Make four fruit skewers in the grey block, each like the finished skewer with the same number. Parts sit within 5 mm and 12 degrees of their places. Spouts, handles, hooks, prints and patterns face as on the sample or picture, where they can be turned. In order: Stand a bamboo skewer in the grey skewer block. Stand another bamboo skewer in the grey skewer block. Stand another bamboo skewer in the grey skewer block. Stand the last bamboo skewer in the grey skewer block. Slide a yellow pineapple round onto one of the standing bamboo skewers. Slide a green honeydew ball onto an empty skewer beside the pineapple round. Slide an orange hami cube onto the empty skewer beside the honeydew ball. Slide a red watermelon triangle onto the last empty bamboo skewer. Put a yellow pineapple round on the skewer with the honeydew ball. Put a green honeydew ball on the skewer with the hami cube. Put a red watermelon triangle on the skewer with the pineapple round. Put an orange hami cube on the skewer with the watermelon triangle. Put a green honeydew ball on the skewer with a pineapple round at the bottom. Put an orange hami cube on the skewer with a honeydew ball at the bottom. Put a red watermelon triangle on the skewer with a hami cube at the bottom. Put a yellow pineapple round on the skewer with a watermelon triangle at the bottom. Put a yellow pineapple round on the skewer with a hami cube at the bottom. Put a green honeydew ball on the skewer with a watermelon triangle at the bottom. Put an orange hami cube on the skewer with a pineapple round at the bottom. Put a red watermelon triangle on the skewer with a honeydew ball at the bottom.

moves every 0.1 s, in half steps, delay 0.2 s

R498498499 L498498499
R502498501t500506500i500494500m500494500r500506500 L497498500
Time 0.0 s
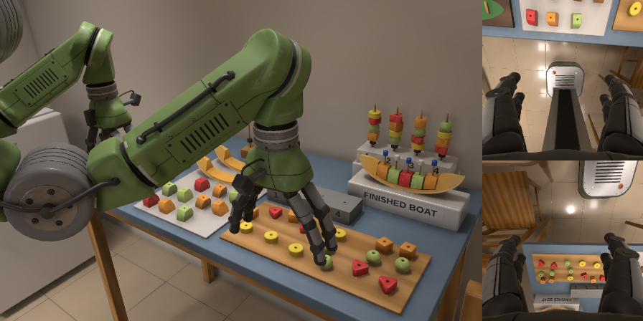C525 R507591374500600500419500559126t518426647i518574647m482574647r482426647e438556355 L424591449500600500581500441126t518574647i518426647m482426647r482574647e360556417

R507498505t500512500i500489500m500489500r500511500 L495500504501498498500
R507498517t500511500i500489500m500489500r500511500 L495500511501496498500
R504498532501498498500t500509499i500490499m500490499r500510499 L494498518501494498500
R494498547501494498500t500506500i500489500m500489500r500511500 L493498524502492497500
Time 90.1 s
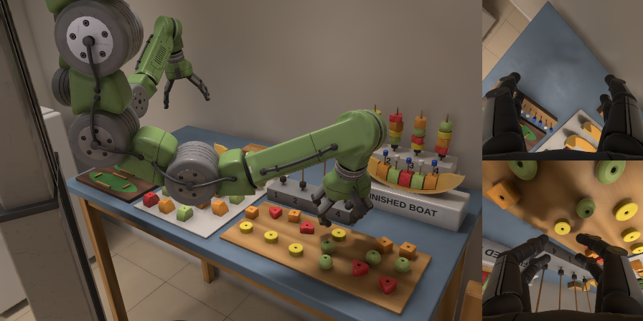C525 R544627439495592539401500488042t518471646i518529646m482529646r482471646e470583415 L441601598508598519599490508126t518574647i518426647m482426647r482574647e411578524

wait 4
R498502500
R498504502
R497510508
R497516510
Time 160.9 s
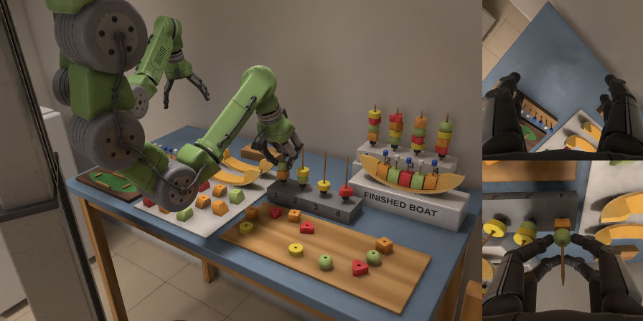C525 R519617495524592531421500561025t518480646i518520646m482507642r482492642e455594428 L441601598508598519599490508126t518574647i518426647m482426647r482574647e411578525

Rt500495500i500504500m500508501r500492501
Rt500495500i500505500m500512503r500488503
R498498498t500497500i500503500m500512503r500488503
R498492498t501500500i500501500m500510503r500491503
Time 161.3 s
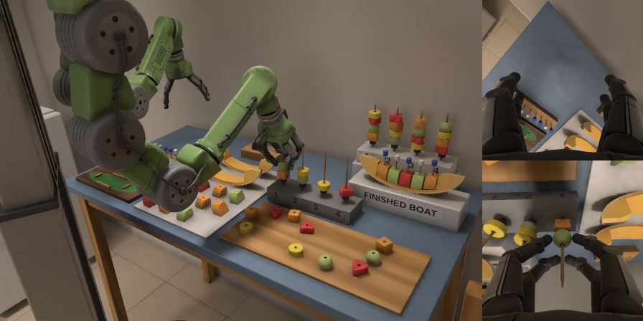C525 R520617494524592531421500561032t518476646i518524646m482512643r482487643e455595428 L441601598508598519599490508126t518574647i518426647m482426647r482574647e411578525

R498484498
R498472498r500497501
R498460496
R493454485500502500500m500501500
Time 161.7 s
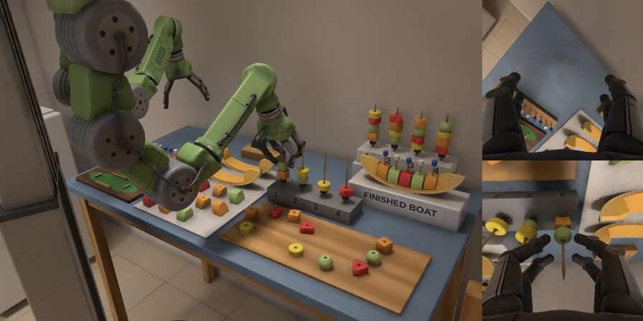C525 R519615494524592531421500561035t519475646i518526646m482523646r482477646e455594428 L441601598508598519599490508126t518574647i518426647m482426647r482574647e411578525

R486454475500506500500t500498500i500502500m500504500r500496500
R481460461500514500500t500497500i500503500m500505500r500496500
R476468448500524500500
R478480446500530500500
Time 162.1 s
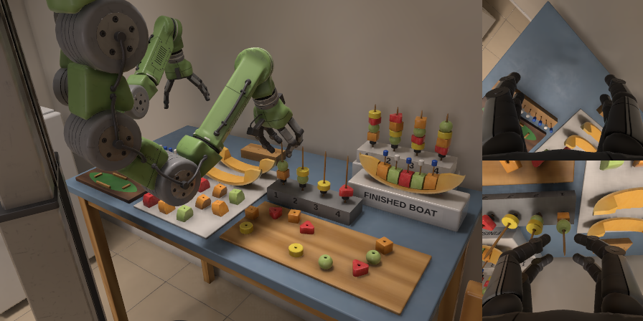C525 R518605491525592531423500564037t519474646i518526646m482526646r482474646e456592428 L441601599508598519599490508126t518574647i518426647m482426647r482574647e411578525

R481490453500534502500r500499500
R487498455498536502500
R491502455498536500500
R493506457500536500500
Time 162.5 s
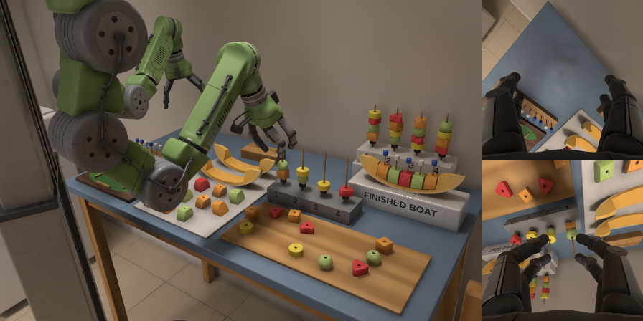C525 R513601480531592524440499580041t519472646i518529646m482529646r482472646e450591423 L441601598508598519599490508126t518574647i518426647m482426647r482574647e411578525

R495510456500538500500
R501516456498536500500
R505520456498536500500
R511526457500536500500
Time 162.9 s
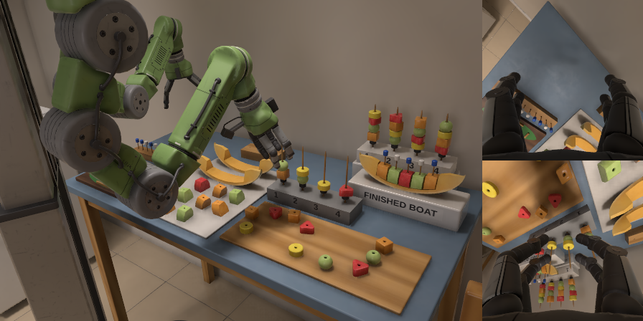C525 R513603470537592514465500593041t519472646i518529646m482529646r482472646e446592419 L441601598508598519599490508126t518574647i518426647m482426647r482574647e411578525

R515530459500536500500
R519532461500536500500
R521534461500536500500
R525540460500536500500
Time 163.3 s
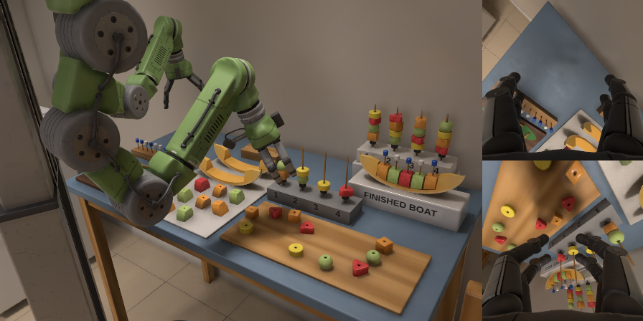C525 R516609461539592504491500600041t519472646i518529646m482529646r482472646e443594416 L441601598508598519599490508126t518574647i518426647m482426647r482574647e411578525

R529544460500534500500
R531546462498528500500
R530546466498518500500
R526536474500510498500
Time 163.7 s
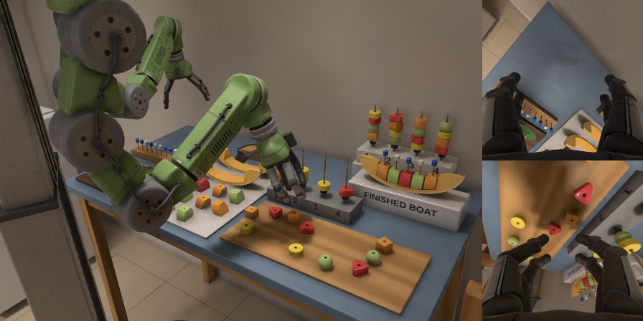C525 R522619452538592494518500598041t519472646i518529646m482529646r482472646e443597416 L441601598508598519599490508126t518574647i518426647m482426647r482574647e411578525

R517526483
R509514491500502500500
R502506496
hold
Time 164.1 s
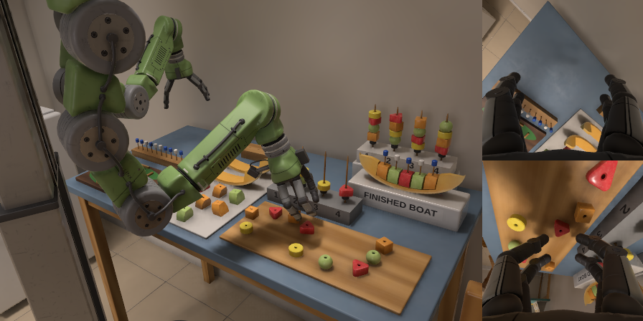C525 R527626447538592491524500597041t519472646i518529646m482529646r482472646e443599416 L441601598508598519599490508126t518574647i518426647m482426647r482574647e411578525

hold
R500498498
hold
hold
hold
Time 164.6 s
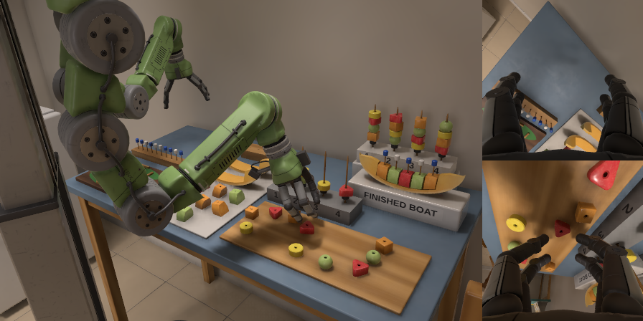C525 R527627447538592490525500597041t519472646i518529646m482529646r482472646e443599416 L441601598508598519599490508126t518574647i518426647m482426647r482574647e411578525

hold
R500502498
R504506498
R508512497
R512516495
R510522495
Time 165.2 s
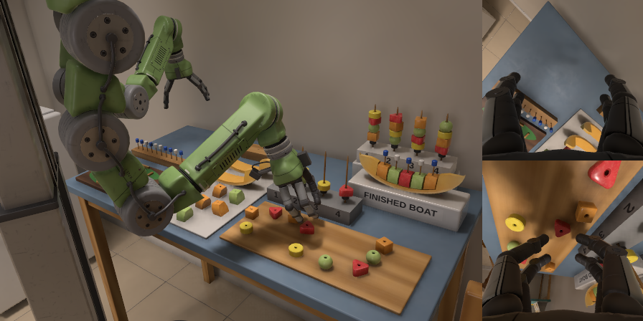C525 R528627447538592490525500597041t519472646i518529646m482529646r482472646e444599416 L441601598508598519599490508126t518574647i518426647m482426647r482574647e411578525

R508526497
R504526498
R500522498
R498516498
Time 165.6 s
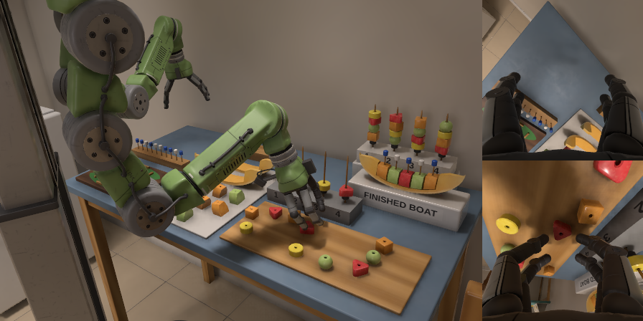C525 R530632447537592490525500597041t519472646i518529646m482529646r482472646e444600416 L441601598508598519599490508126t518574647i518426647m482426647r482574647e411578525

R498510498t500502500i500498500m500498500r500502500
R498506498t500508500i500492500m500492500r500508500
R498504500t500511500i500489500m500489500r500511500
R498502500t500505500i500495500m500495500r500504500
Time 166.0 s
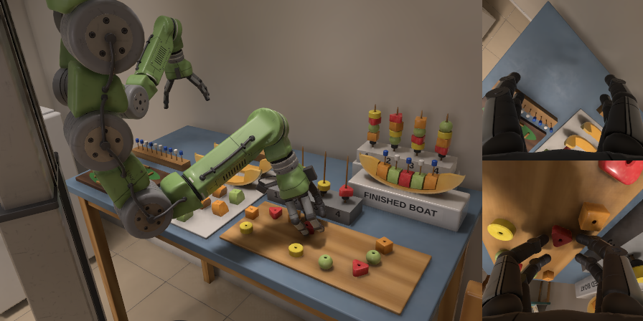C525 R531636447538592490525500597040t519472646i518528646m482529646r482472646e443601416 L441601598508598519599490508126t518574647i518426647m482426647r482574647e411578525

Rt500503499i500494498m500495498r500505498
Rt500507497i500488495m500491496r500509496
Rt500510496i500484494m500487495r500514495
hold
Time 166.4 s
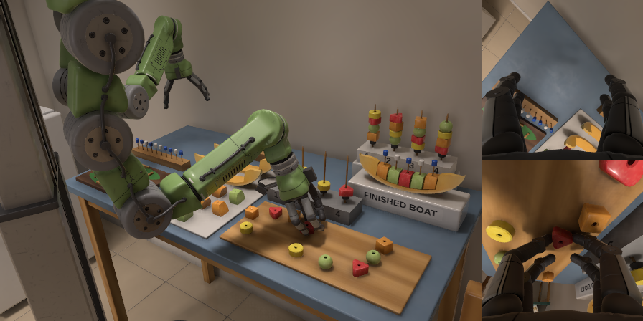C525 R531637447538592490525500597028t519479647i518522647m482520646r482480646e443601416 L441601598508598519599490508126t518574647i518426647m482426647r482574647e411578525

Rt500512496i500484495m500492498r500508498
hold
Rm500498500r500502500
hold
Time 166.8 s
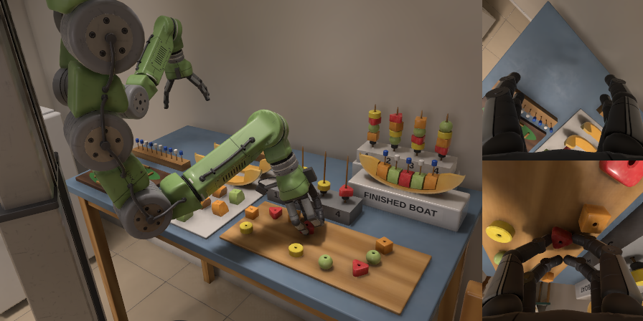C525 R531637447538592490525500597026t519479646i518521646m482508641r482493641e443601416 L441601598508598519599490508126t518574647i518426647m482426647r482574647e411578525

R498492498
R500482498
R500468500
R502452504
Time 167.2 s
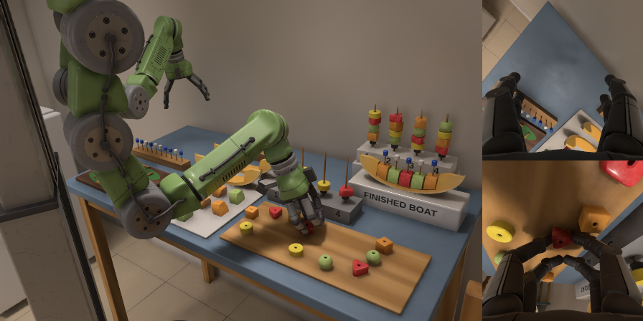C525 R531636447538592490525500597025t519480646i518521646m482507642r482493642e443601416 L441601598508598519599490508126t518574647i518426647m482426647r482574647e411578525

R505434512
R510422523
R516416533500496500500
R519412543500494500500
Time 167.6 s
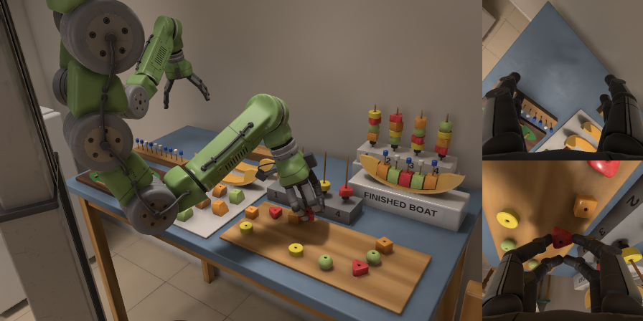C525 R531626448538592490525500597025t519480646i518521646m482507642r482493642e447599418 L441601598508598519599490508126t518574647i518426647m482426647r482574647e411578525

R521412550500492500500
R522416554500490500500
R526424556500488500500
R526434554500488500500
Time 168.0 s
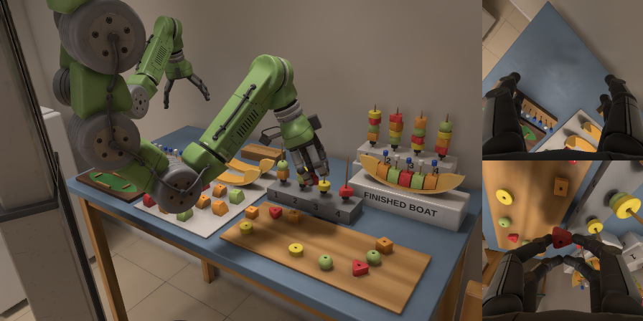C525 R535607458538592492521500598025t519480646i518521646m482507642r482493642e458592427 L441601598508598519599490508126t518574647i518426647m482426647r482574647e411578525

R525448546502492500500
R523462538502494500500
R522480524500496498500
R519492513
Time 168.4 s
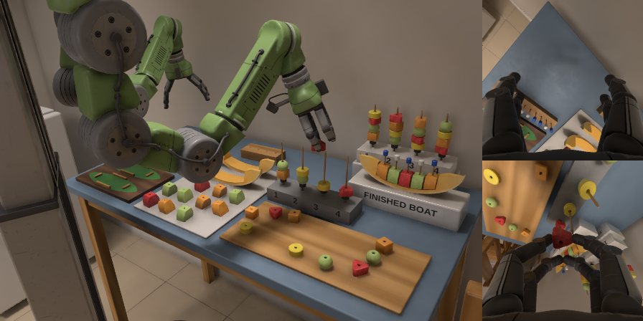C525 R541593470538592495513500599025t519480646i518521646m482507642r482493642e469582436 L441601598508598519599490508126t518574647i518426647m482426647r482574647e411578525

R512498503
R504500498
R500500496502498500500
hold
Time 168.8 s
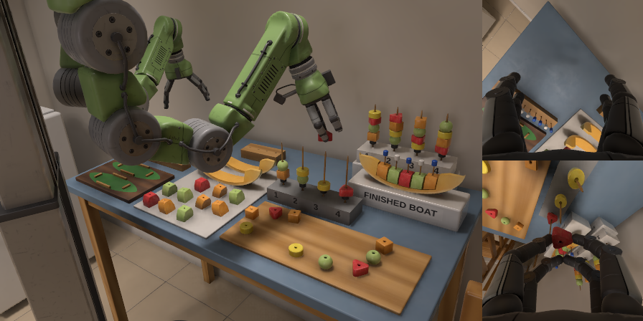C525 R546591474539592495511500599025t519480646i518521646m482507642r482493642e473580439 L441601598508598519599490508126t518574647i518426647m482426647r482574647e411578525

hold
R498498498
hold
hold
hold
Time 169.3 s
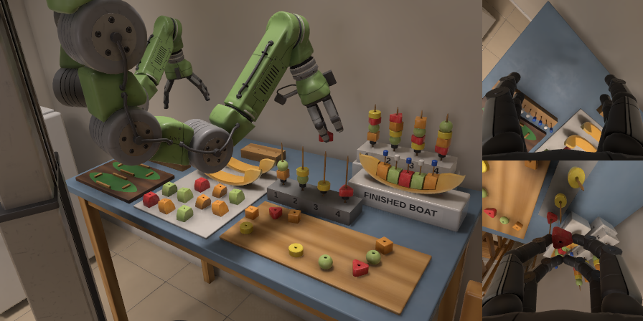C525 R546591474539592496510500599025t519480646i518521646m482507642r482493642e473580439 L441601598508598519599490508126t518574647i518426647m482426647r482574647e411578525

R500512498500502500500
R500524498e496512496
R500526498e490512493
R498526498
R498526498
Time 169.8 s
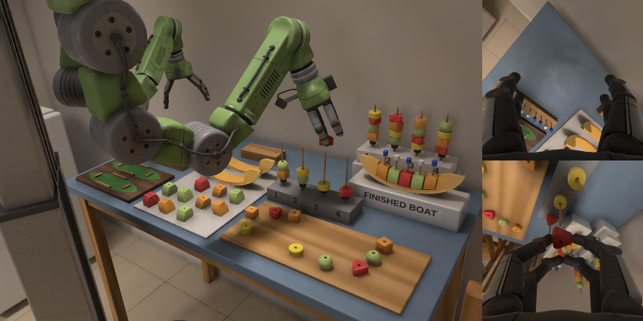C525 R546594474539592496511500599025t519480646i518521646m482507642r482493642e473581439 L441601598508598519599490508126t518574647i518426647m482426647r482574647e411578525

R498526498
R498528498
R496534498
R496542496
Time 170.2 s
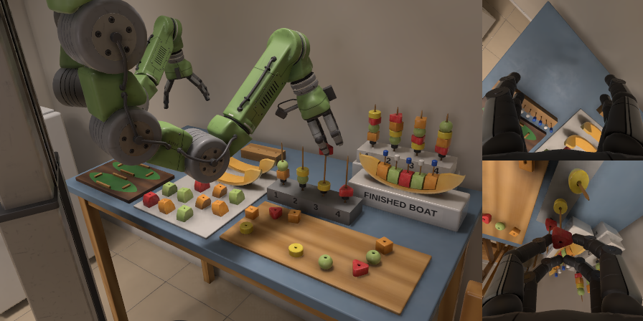C525 R546600474539592496511500599025t519480646i518521646m482507642r482493642e471585437 L441601598508598519599490508126t518574647i518426647m482426647r482574647e411578525

R496550496
R494554498
R494554498
R494552498
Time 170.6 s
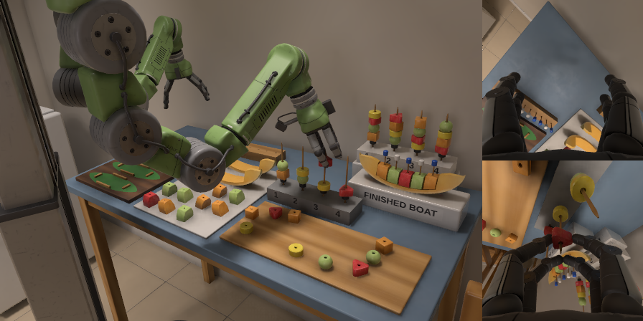C525 R546609474539592496511500599025t519480646i518521646m482507642r482493642e469589436 L441601598508598519599490508126t518574647i518426647m482426647r482574647e411578525

R494550496
R496540496
R498526496t500508497i500487496
R498510498t500503499i500496499m500499500r500501500
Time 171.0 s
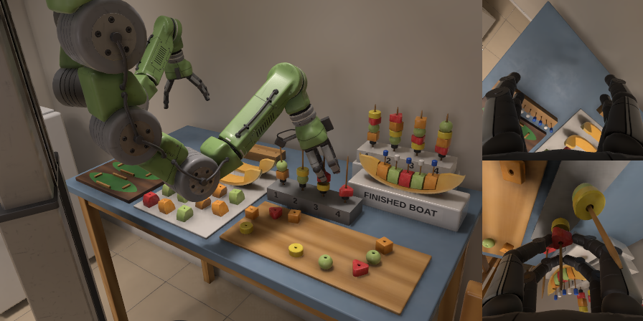C525 R545619474539592496511500599025t519480646i518521646m482507642r482493642e465593433 L441601598508598519599490508126t518574647i518426647m482426647r482574647e411578525

R496504498t500499500i500501500m500501500r500499500
R498502496t500499500i500501500r500498500
Rt500498500i500501500m500502500r500498500
Rt500497500i500502500m500503500r500497500
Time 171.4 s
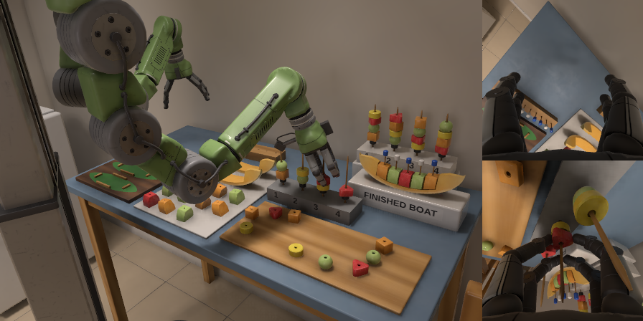C525 R545620474539592496511500599028t519479646i518523646m482508642r482493642e465594433 L441601598508598519599490508126t518574647i518426647m482426647r482574647e411578525

Rt500496500i500504500m500505500r500496500
Ri500503500m500507501r500493501
Rt500499500i500501500m500511503r500488503
R498492498t500500501m500511504r500488504
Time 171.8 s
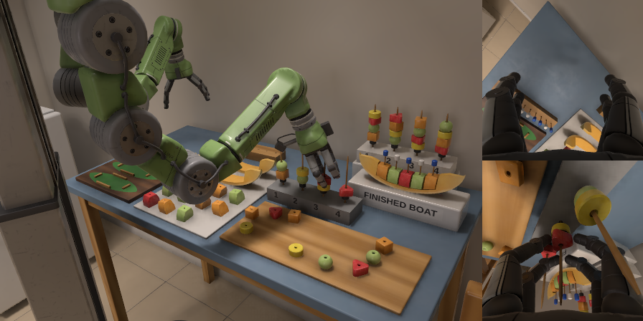C525 R545621474539592496511500599035t519475646i518526646m482512642r482489642e464594433 L441601598508598519599490508126t518574647i518426647m482426647r482574647e411578525

R500484498m500509503r500490503
R500468498m500506502
R498454498r500497501
R494440496t500499500
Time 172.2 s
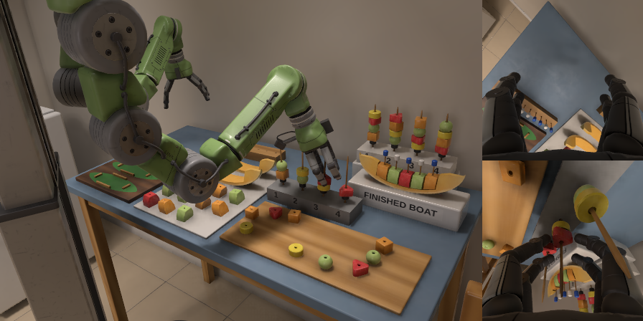C525 R545618473539592496511500599036t519475647i518526646m482523646r482477646e465593433 L441601598508598519599490508126t518574647i518426647m482426647r482574647e411578525

R488430493500502500500r500499500
R483432491500506500500r500499500
R475444486500508500500
R471464482500510500500
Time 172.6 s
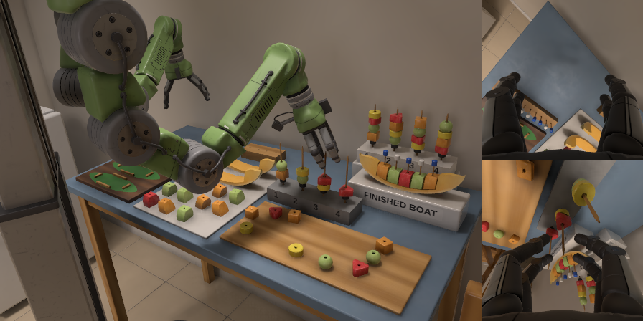C525 R543605473539592496512499599036t519474647i518526646m482525647r482475646e467589435 L441601598508598519599490508126t518574647i518426647m482426647r482574647e411578525

R467482482498514500500
R461500479498516502500
R458518475500518502500
R454538473500522500500
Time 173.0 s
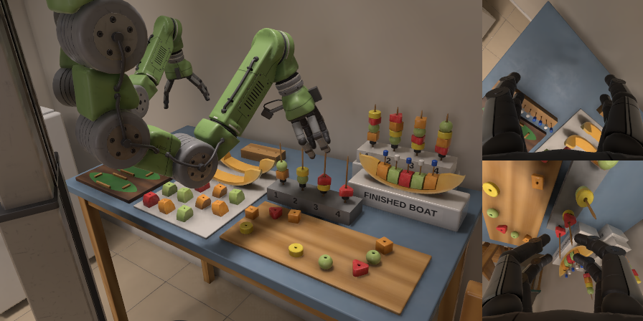C525 R536598469539592492521500598036t519474647i518526646m482525647r482474646e465585434 L441601598508598519599490508126t518574647i518426647m482426647r482574647e411578525

R452556473500522500500
R456570473500520500500
R462576475500518500500
R469572480500512502500
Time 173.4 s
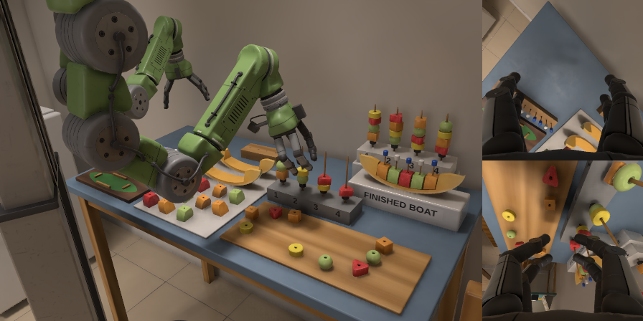C525 R526608464537592486536499593036t519474647i518526646m482525647r482474646e457590429 L441601598508598519599490508126t518574647i518426647m482426647r482574647e411578525

R479560483500506502500
R491544487500504500500
R497530492
R500514494
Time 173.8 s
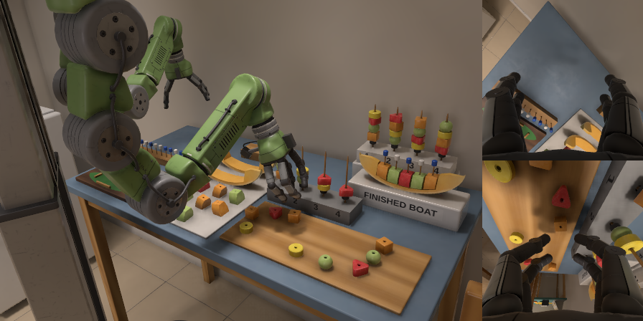C525 R521623459535592483544500590036t519474647i518526646m482525647r482474646e449598422 L441601598508598519599490508126t518574647i518426647m482426647r482574647e411578525

R500504496
hold
hold
hold
hold
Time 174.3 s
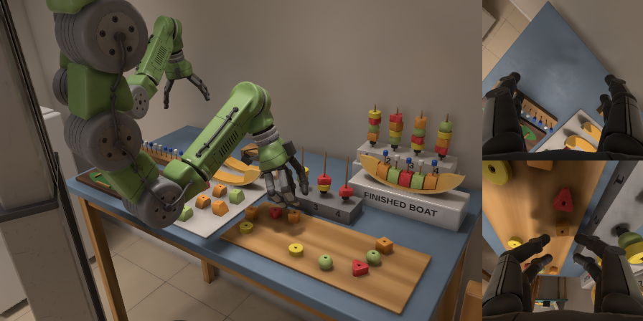C525 R521626459535592483544500590036t519474647i518526646m482525647r482474646e448599421 L441601598508598519599490508126t518574647i518426647m482426647r482574647e411578525

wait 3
R502502496
R504506496
R508512495500498500500
R511516493500496500500
R511520493500494500500
R508524495500494500500
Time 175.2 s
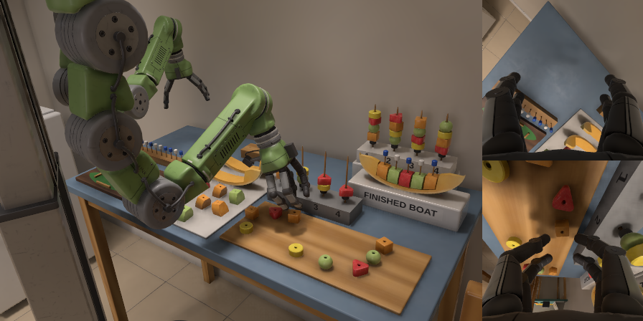C525 R522627458535592483544500590036t519474647i518526646m482525647r482474646e448599421 L441601598508598519599490508126t518574647i518426647m482426647r482574647e411578525

R504526494
R500522496502498498500
R498516498
R498510498500500500500t500503500i500498500m500497500r500503500
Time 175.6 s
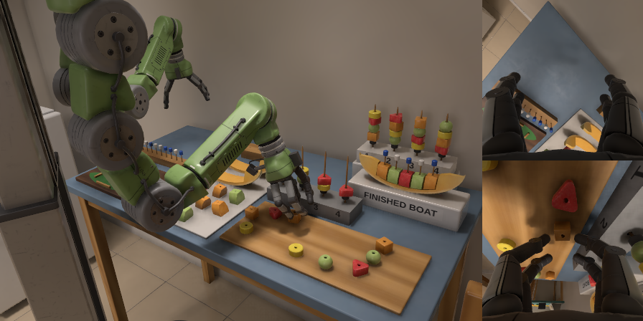C525 R524633457535592484540500591036t519474647i518526646m482525647r482474646e447600420 L441601598508598519599490508126t518574647i518426647m482426647r482574647e411578525

R498506498t500509500i500493500m500492500r500508500
R498504500t500512500i500489500m500489500r500511500
Rt500505500i500490500m500495500r500505500
R500500498i500501500m500495500r500505500
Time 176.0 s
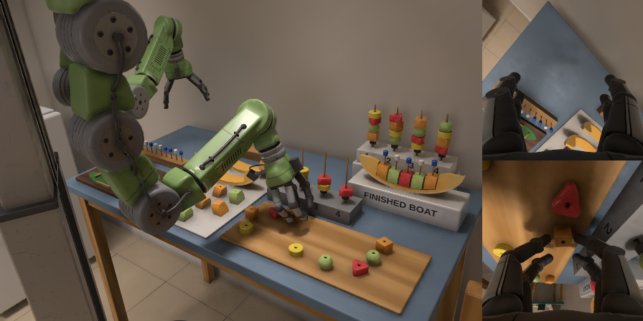C525 R524635457536592484540500592031t519477647i518524646m482523647r482477647e446601419 L441601598508598519599490508126t518574647i518426647m482426647r482574647e411578525

Rt500505498i500496498m500496498r500503498
Rt500510496i500490496m500490496r500510496
Rt500513495i500483494m500486494r500514494
Ri500482494
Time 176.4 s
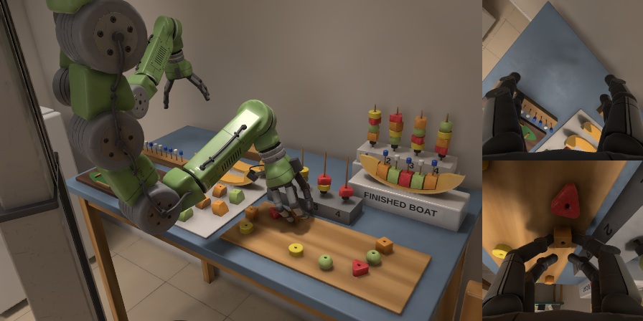C525 R524636457536592484540500592023t519482647i518521647m482515646r482484646e446601419 L441601598508598519599490508126t518574647i518426647m482426647r482574647e411578525

Rt500512496
hold
R498498498
R498492498
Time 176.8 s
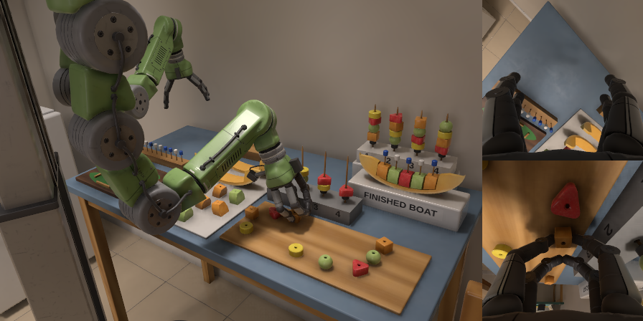C525 R524636457536592484540500592020t519484646i518519646m482506642r482493642e446601419 L441601598508598519599490508126t518574647i518426647m482426647r482574647e411578525

R500484500
R502472500
R506460498500498500500
R518446499500492500500
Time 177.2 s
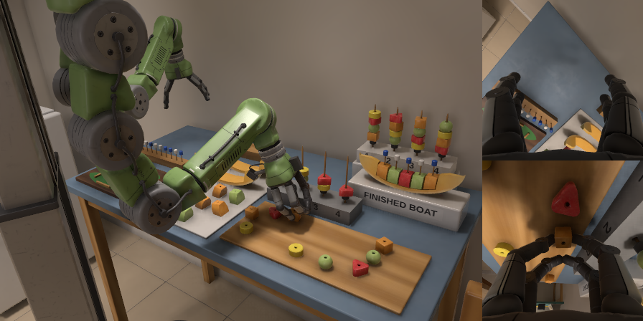C525 R524634457536592484540500592020t519484647i518519646m482506642r482493642e446601419 L441601598508598519599490508126t518574647i518426647m482426647r482574647e411578525

R526440502500484500500
R530442502500476500500
R530446502500470500500
R528450502500466500500
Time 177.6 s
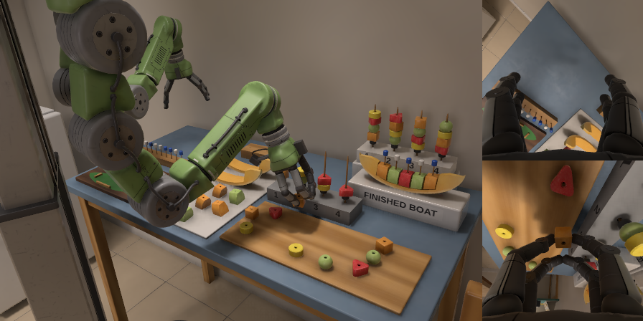C525 R528623458537592487534500594020t519484647i518519646m482506642r482493642e451599422 L441601598508598519599490508126t518574647i518426647m482426647r482574647e411578525

R524456502500466500500
R522458500500466498500
R524458500500466498500
R524460502500464500500
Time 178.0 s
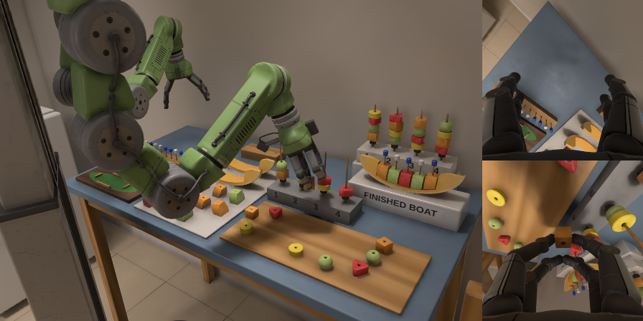C525 R534613459539592496510500600020t519484647i518519646m482506642r482493642e456596425 L441601598508598519599490508126t518574647i518426647m482426647r482574647e411578525

R522460502500464500500
R522462500500466500500
R524462502500466500500
R524462502500466498500
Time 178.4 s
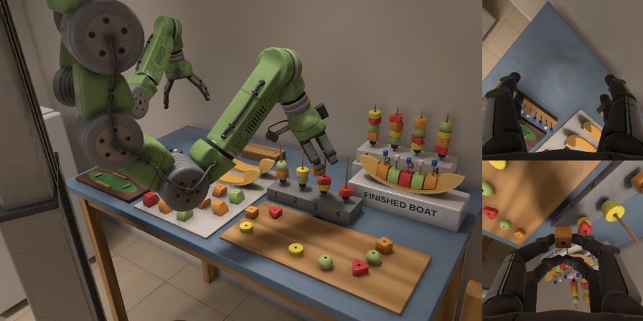C525 R540604460539592507483500598020t519484647i518519646m482506642r482493642e461592426 L441601598508598519599490508126t518574647i518426647m482426647r482574647e411578525

R522464502500466498500
R522466504500466500500
R524468504500464500500
R524474506500464500500
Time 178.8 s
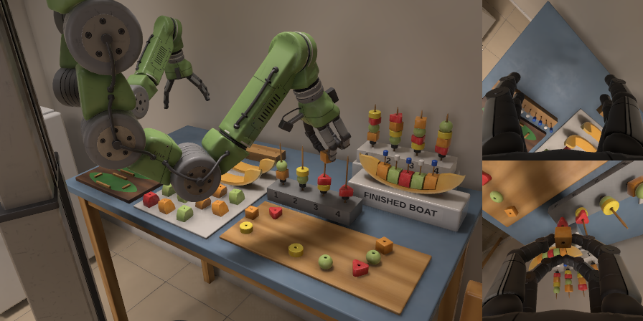C525 R545596461536592517458500591020t519484647i518519646m482506642r482493642e468588427 L441601598508598519599490508126t518574647i518426647m482426647r482574647e411578525

R524476508500466500500
R525480512500468500500
R527488514500472498500e528472504 Le500502500
R523496516502480498500
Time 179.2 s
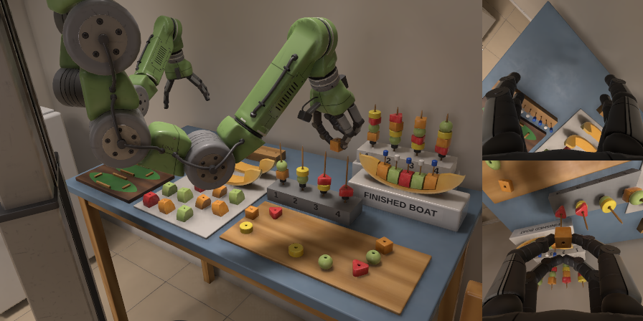C525 R550590463530592525435500576020t519484647i518519646m482506642r482493642e476581427 L441601598508598519599490508126t518574647i518426647m482426647r482574647e411578525

R515502515502490500500
R507504509500496500500
R504502502
hold
